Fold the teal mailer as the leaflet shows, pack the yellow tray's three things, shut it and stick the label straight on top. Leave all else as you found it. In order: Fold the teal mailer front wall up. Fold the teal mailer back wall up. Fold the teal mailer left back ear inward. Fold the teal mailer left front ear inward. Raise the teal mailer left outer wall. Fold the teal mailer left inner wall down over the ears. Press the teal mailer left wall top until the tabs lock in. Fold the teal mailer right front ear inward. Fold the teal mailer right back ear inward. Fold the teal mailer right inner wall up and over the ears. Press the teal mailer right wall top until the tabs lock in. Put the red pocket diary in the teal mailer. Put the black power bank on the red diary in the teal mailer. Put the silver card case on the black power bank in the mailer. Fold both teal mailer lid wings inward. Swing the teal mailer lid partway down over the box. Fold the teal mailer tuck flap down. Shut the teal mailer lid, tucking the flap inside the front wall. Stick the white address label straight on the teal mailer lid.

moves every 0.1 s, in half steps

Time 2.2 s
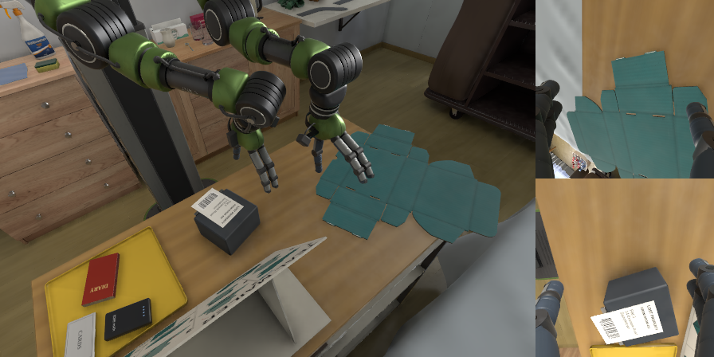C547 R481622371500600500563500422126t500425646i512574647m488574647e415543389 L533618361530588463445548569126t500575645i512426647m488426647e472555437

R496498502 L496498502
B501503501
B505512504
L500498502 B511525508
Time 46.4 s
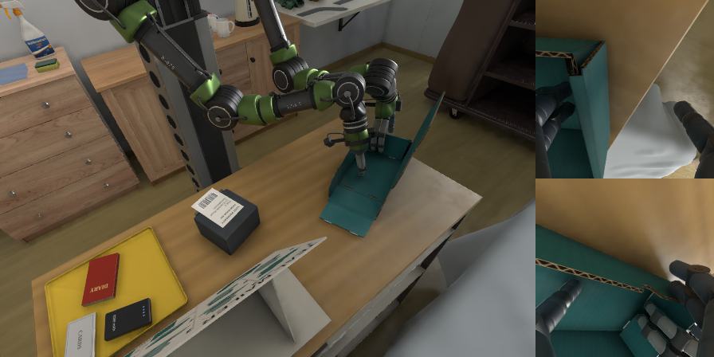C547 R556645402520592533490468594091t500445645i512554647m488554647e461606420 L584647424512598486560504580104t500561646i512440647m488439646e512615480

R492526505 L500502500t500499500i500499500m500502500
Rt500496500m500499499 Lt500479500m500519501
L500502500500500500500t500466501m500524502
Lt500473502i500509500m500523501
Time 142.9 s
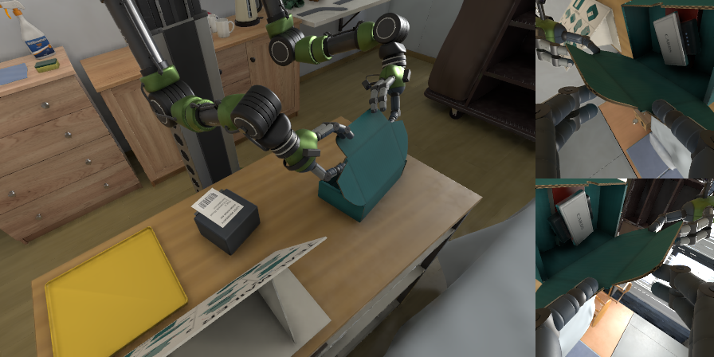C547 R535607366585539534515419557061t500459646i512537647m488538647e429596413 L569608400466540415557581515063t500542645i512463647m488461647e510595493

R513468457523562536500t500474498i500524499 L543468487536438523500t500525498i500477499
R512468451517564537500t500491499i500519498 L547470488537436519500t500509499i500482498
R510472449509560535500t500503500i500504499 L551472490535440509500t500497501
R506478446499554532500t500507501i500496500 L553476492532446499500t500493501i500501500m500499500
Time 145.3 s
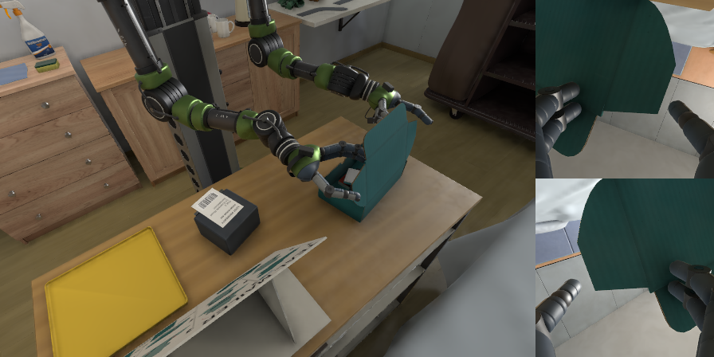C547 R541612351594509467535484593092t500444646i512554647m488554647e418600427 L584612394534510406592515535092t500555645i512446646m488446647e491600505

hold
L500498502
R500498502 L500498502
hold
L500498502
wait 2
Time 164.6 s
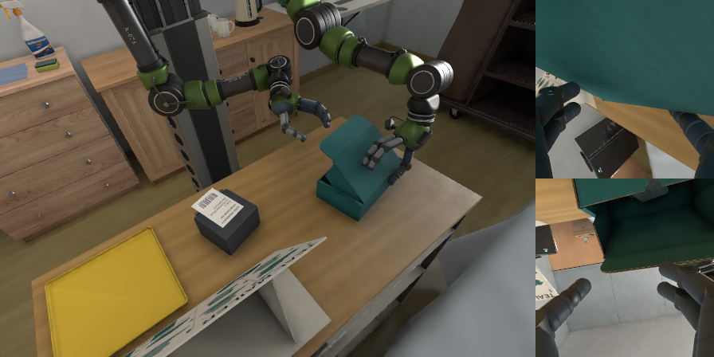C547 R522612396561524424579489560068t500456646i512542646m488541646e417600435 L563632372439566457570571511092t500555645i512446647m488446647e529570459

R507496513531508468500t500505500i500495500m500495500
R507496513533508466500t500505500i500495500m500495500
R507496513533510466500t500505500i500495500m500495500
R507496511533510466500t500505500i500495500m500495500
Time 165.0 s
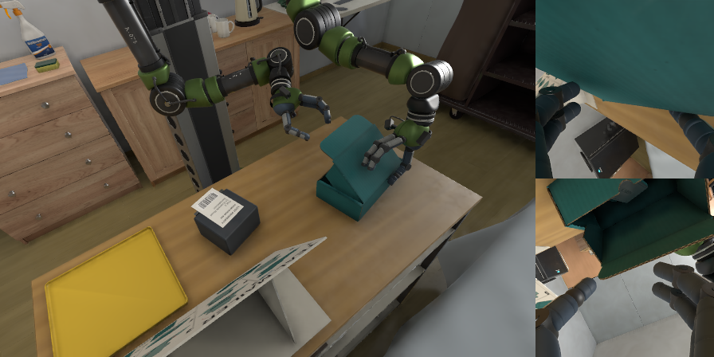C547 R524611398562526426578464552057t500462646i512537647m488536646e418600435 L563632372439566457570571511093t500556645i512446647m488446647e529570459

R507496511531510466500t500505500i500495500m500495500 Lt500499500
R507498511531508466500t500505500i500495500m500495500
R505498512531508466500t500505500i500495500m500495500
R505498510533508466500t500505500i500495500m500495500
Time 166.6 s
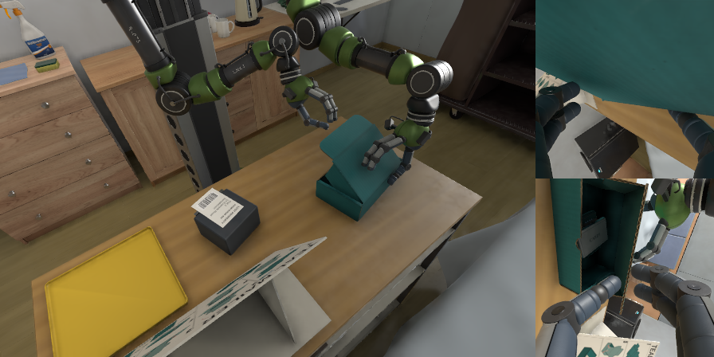C547 R532611401561545434548413485010t500488646i512515647m488516646e425599433 L563632372439566457570571511092t500555646i512446647m488446647e529570459

R512496499531510488500t500506500i500495500m500496500
R512496499533510489500t500505500i500495500m500496500
R512496499531510488500i500495500m500496500 L498498502
R508498501523508492500i500495500m500496500
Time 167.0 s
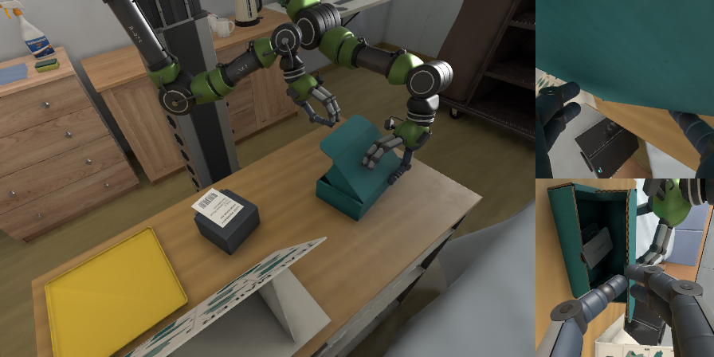C547 R534611401560552440541415467000t500494646i512509647m488512646e428599432 L563632372439566457570571511092t500555645i512446647m488446647e529570459

R502498500i500495500m500496500 Lt500499501
Rm500496500
Rm500495500
Rt500501499m500499500
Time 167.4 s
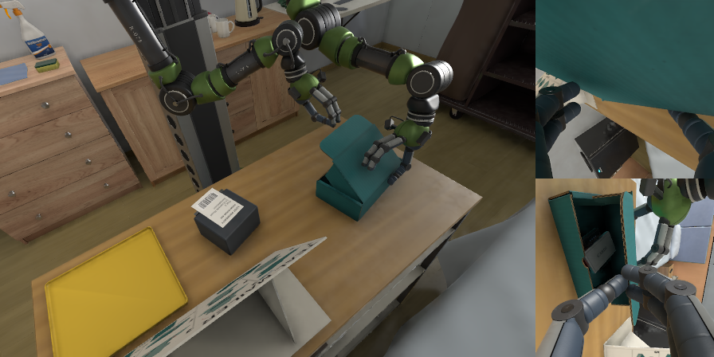C547 R535611401560554441539416462000t500494646i512505647m488506647e428599432 L563632372439566457570571511092t500555646i512446647m488446647e529570459

Rt500507496i500494497m500496498
Rt500514492i500488494m500491495
Rt500523486i500481490m500484491
Rt500516491i500486493m500489494 Lt500500501
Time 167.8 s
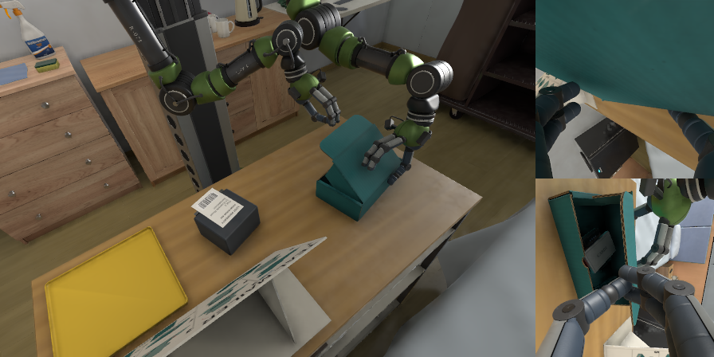C547 R535611401560554441539416462000t500500643i512502646m488504645e428599432 L563632372439566457570571511091t500555646i512446647m488446647e529570459

R500500498t500508496i500492496m500495498 L496498502t500501500
R502502494t500501500i500498499m500500501 L494498502t500500499
R505502492t500498501i500499500m500502501 Lt500500499
R504504494i500499500
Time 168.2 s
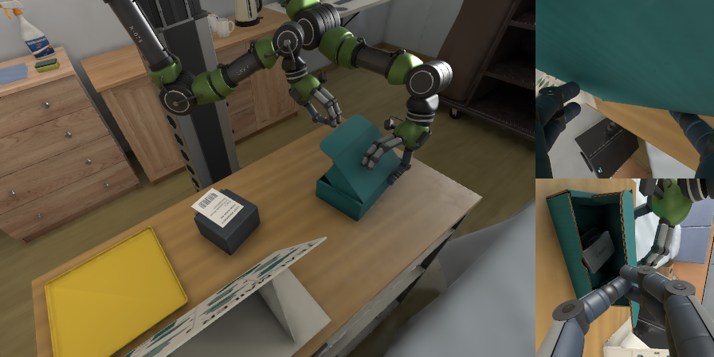C547 R535611400560554441539416462000t500497644i512504646m488506646e429598432 L563632372439566457570571511092t500556645i512446647m488446647e529570459

R502506496t500499500m500501500
R502510498498500498500i500499499
R500514500 Lt500499501
R496520502496500496500
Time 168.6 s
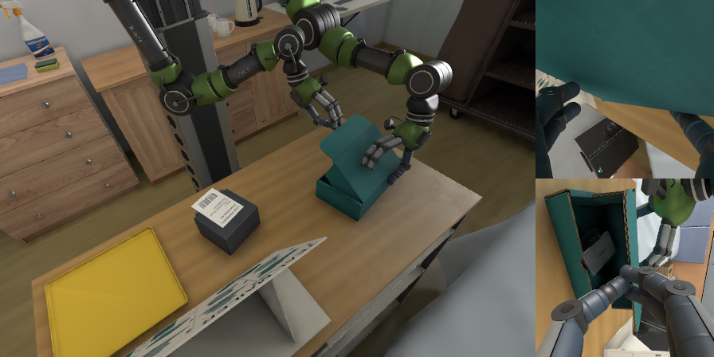C547 R536613400560553441538416462000t500497644i512504646m488506646e428598431 L563632372439566457570571511093t500556645i512446647m488446647e529571459

R496524504494500494500
R496528502493500491500 Lt500498500
R498530502491500491500
R498532500489500489500m500499500
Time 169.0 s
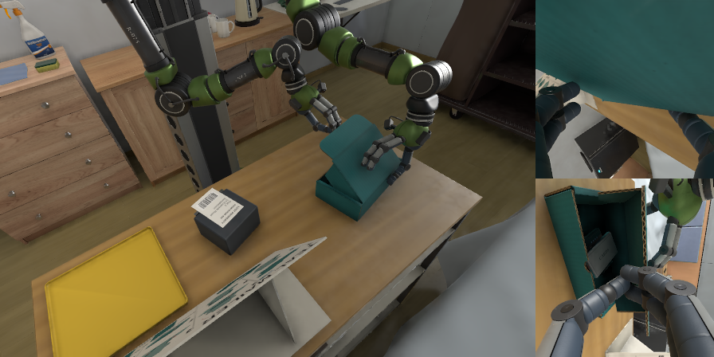C547 R536618400562548439534412466000t500497644i512504646m488506646e425599432 L563632372439567457570571511092t500555646i512446647m488446647e529571459

R500532498487500487500
R502532498487500485500
R504534496485498485500
R506534494483498483500
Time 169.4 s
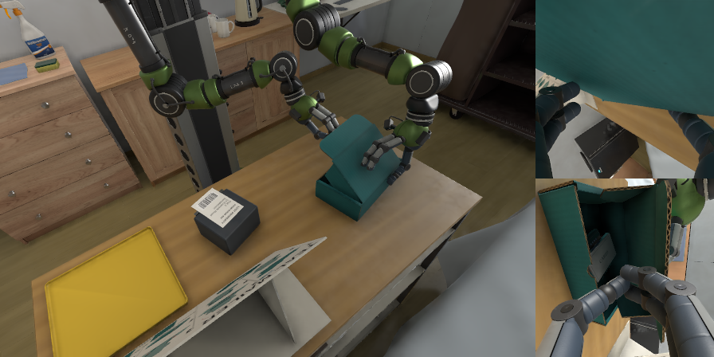C547 R537623399566538435527408473000t500496644i512504646m488506646e420600433 L563632372439566457570571511092t500555645i512446647m488446647e529571459

R509536491483498483500
R511534487481500482500
R513530483483500483500
R517524483487500485500
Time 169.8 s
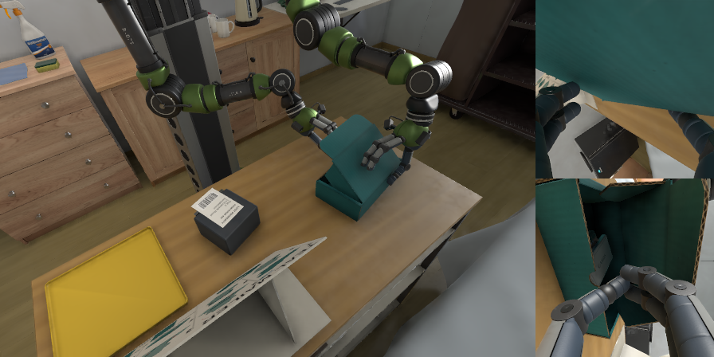C547 R539628397569526432519403482000t500496644i512504646m488506646e417600433 L563632372439566457570571511092t500555645i512446647m488446647e529571459

R518518481
R520510479500500500500
R513506485
hold
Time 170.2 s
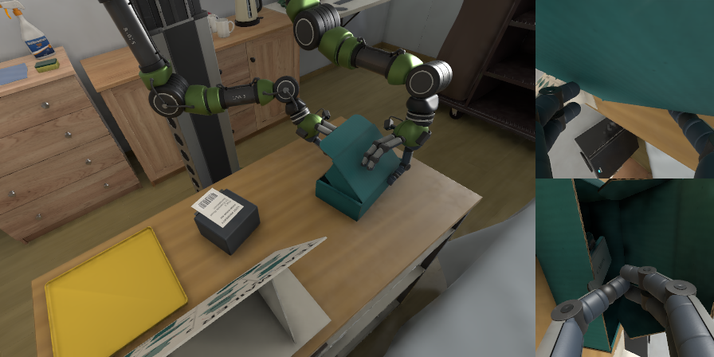C547 R542631394570523432516403484000t500496644i512504646m488506646e420600432 L563632372439566457570571511092t500555645i512446647m488446647e529571459

R500500498502500502500
hold
Lt500500501
Lt500500501
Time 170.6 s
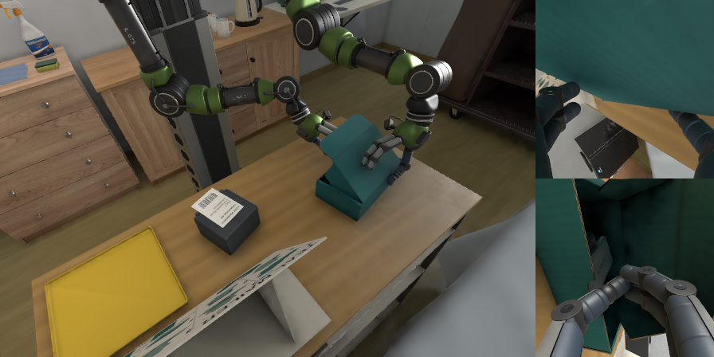C547 R542631394569524432517403483000t500496644i512504646m488506646e420600432 L563632372439566457570571511092t500555646i512446647m488446647e529571459

R487498509498496502500t500497500i500502500m500502500 L496498498t500499500
R462494523494486506500t500487501i500512501m500511501 L491498489502500500500t500499500
R437492537489478511500t500475501i500525501m500520501 L487498483504500500500
R422488544487472513500t500472501i500527501m500524501 L484496479
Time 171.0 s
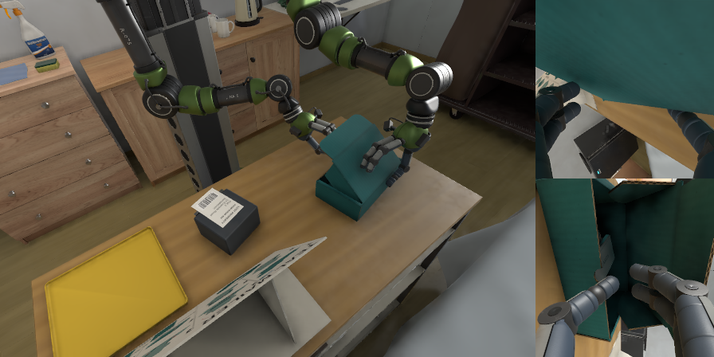C547 R538630396573524436521403487011t500485645i512514647m488514646e414601433 L562632370438567458569571511091t500555646i512446647m488446647e529569458

R423484538485468517500 L484496479504500498500t500501500
R434476521480462519500t500490500 L485498483504500498500
R448466500478456522500t500497500 L487498485
R460458477474450526500i500501500 L489498489502500498500
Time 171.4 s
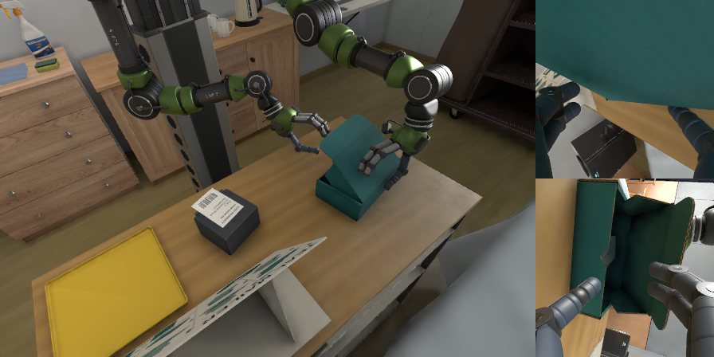C547 R527627401582527449532405502049t500466645i512533647m488531647e401601433 L560632367439568460570570513092t500555646i512446647m488446647e529566454

R467450463472444528500 L489498491502502498500
R469446457472442530500t500501500i500499499 L489498493
R471446456472442530500 L487498493502500500500
R473446456472442530500 L487498493502500500500
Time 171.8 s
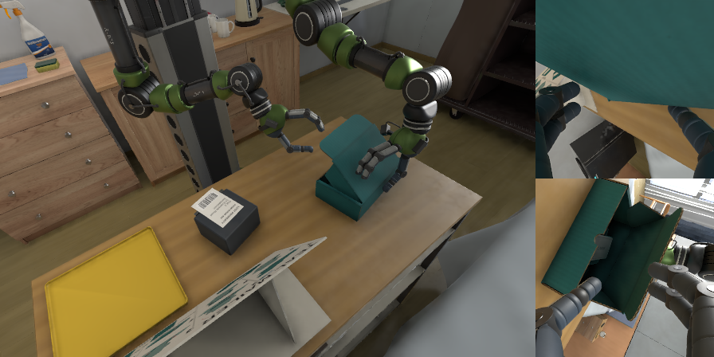C547 R521618394590537476543415532048t500467645i512532646m488532647e397600435 L558632365439569461570570513092t500555646i512446647m488446647e529565453

R475448456472442530500 L489498493504500500500
R479450458472446528500 L491498493
R491462461476454524500 L490500495
R508478469483468517500 L490500499
